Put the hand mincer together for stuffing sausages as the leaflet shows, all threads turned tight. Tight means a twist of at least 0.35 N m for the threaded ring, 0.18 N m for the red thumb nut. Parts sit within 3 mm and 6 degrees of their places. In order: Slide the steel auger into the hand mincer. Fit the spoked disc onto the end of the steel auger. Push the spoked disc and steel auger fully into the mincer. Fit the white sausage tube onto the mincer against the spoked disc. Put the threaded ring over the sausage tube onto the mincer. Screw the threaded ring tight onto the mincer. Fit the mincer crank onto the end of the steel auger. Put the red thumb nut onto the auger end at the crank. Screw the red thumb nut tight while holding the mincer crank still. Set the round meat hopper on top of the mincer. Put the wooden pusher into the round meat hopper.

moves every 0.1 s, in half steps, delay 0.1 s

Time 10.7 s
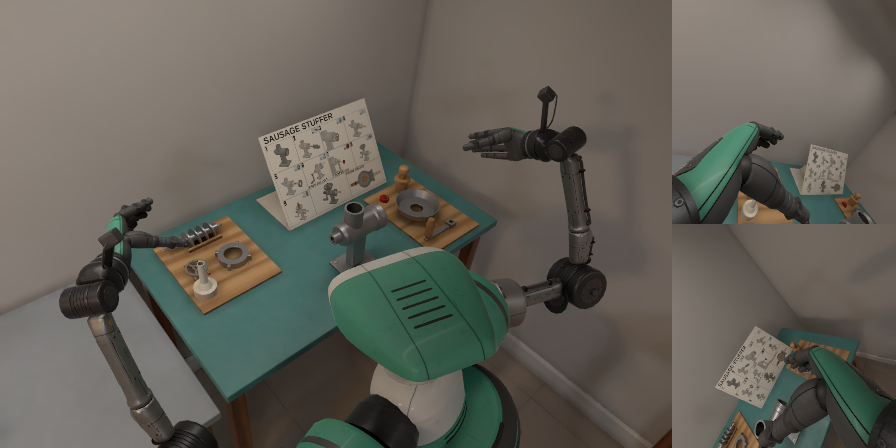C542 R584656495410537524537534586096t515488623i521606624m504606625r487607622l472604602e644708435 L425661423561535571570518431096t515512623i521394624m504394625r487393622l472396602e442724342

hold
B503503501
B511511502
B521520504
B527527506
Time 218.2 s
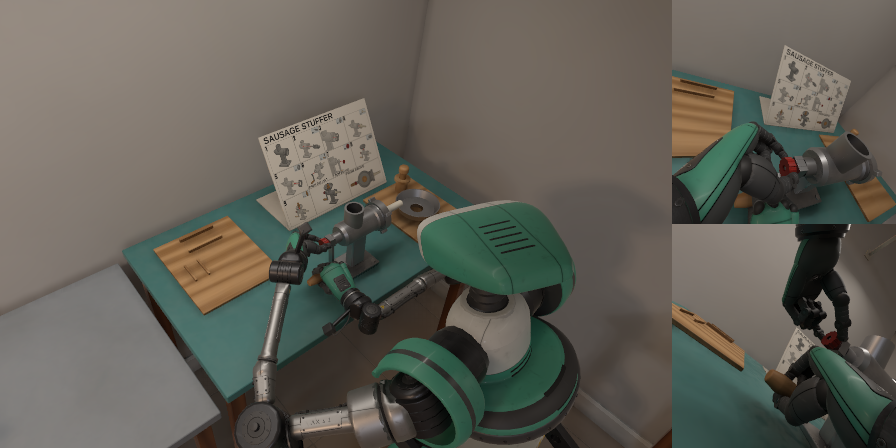C542 R497758481456560566464420548000t517536622i518549623m507545563r490543556l478542551e596753490 L500730482571548552563490423012t519472624i515434625m506455563r490457556l478458551e477730357

L504502496529500523500t498465485i507536483
L504502498529498523500
L504500500518498515500t495466485
hold
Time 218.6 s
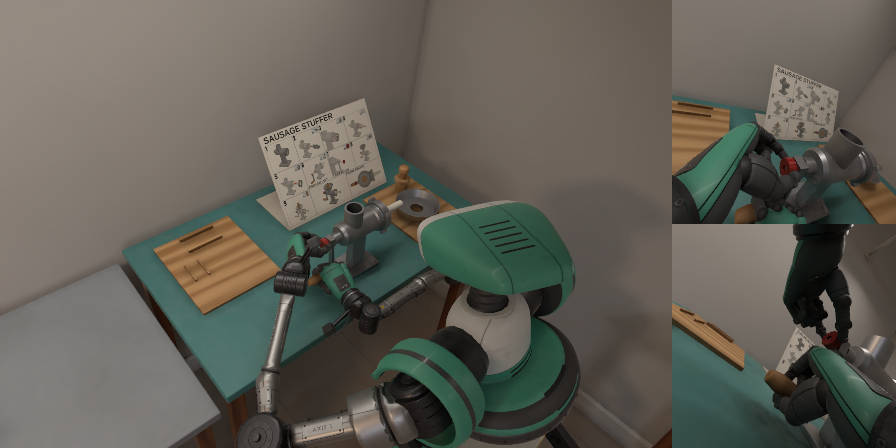C542 R497758481456560566464420548000t517536622i518549623m507545563r490543556l478542551e596753490 L500729482563547562563516424009t520470623i515436625m506455563r490457556l478458550e478733352

hold
Rt502524489i502486493
L502508500500500502500t495468485
L502508500508500508500
L502508500514500514500
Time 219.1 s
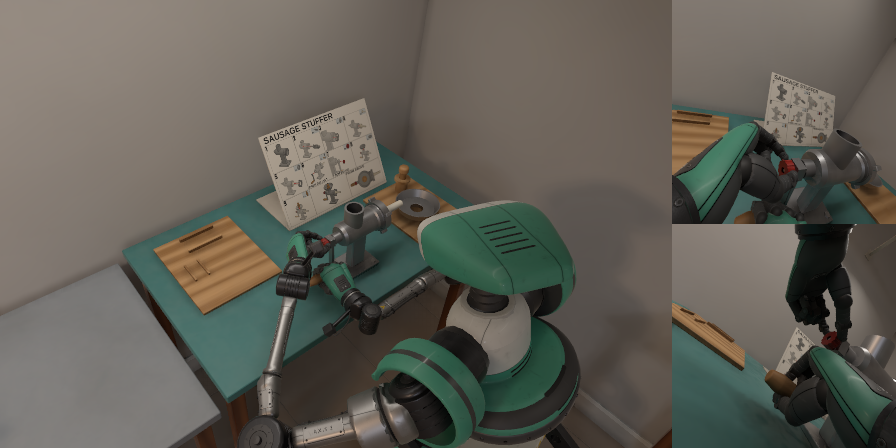C542 R497759481456560566464420548000t517536622i517549623m507545562r490543556l478542551e596753490 L500729482562547563562519424009t519469623i515436625m506455563r490457556l478458550e479734351

L502508500518500515500
L502510500518500515500
L500514500510500510500
hold
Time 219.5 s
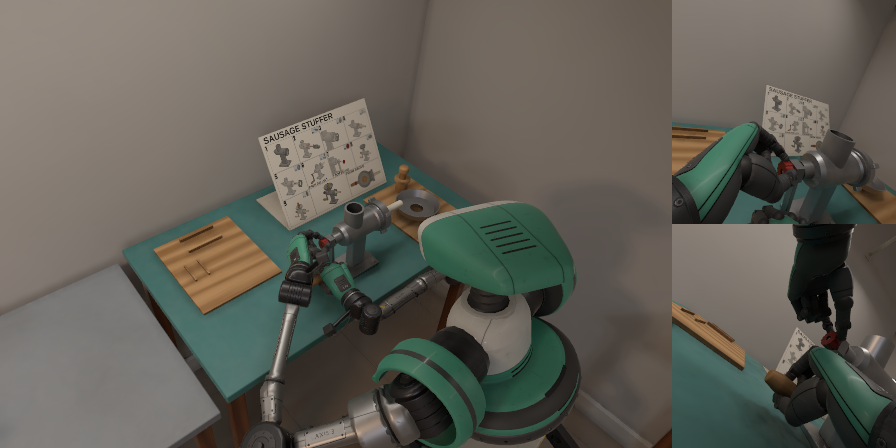C542 R497759481456560566464420548000t517536622i517548623m507545562r490543556l478542551e596753490 L500728482557544569559535428005t519466622i516439624m506455563r490457556l478458550e480736349

Lt494472487
hold
Lt497479492i504524489
Lt498492498i502509497
Lt500501500i500499500
Li499498500
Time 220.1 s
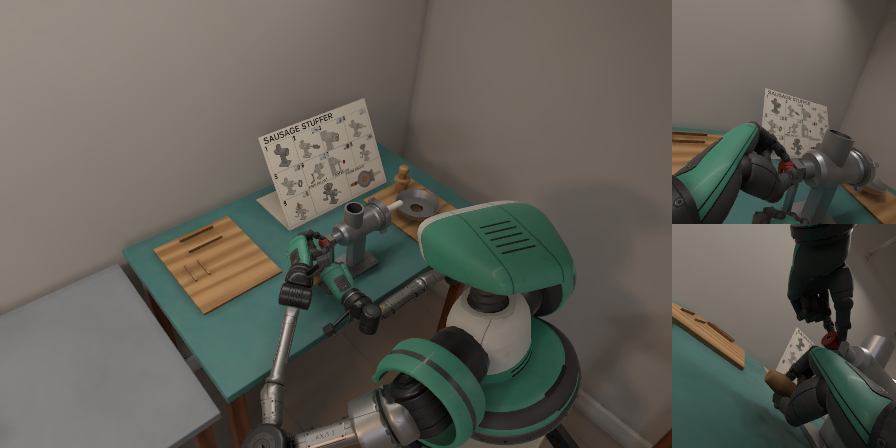C542 R497759481456560566464420548000t517536622i517548623m507545562r490543556l478542551e596753490 L500729482557544569559536428005t521467623i517438624m506455563r490457556l478458550e480736349

Lt498502500i499499500
Lt497502500i499499500
Lt496508500i498494500m500501502r500501501l500501501
Lt493515501i498487500m500501505r500501502l501503503
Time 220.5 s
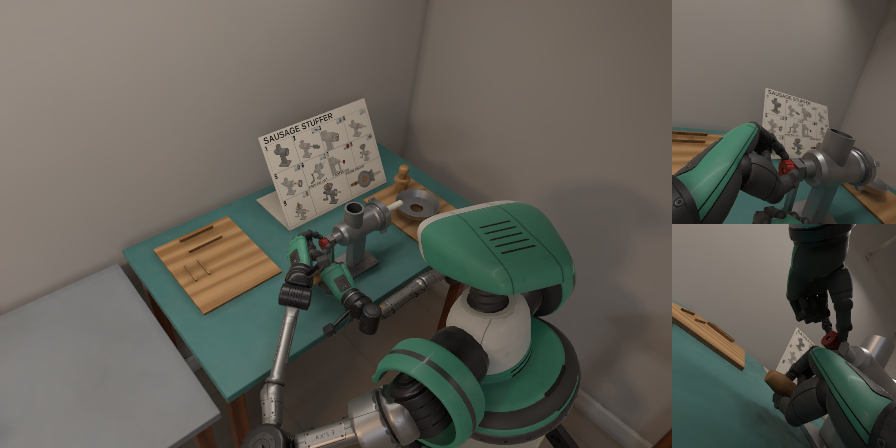C542 R497758481456560566464420548000t517536622i517548623m507545562r490543556l478542551e596753490 L500729482557545569559536428011t522471622i516434624m506455563r490457556l478458551e480736349

Lt492516502i499485501m500502507r500502506l500501504
Li499491501m500501507r500501504l500501503
Rt501524490i503487494 Lt499502501i500499501m500500506r500501507l501500505
Li500503500r500501505l501501504
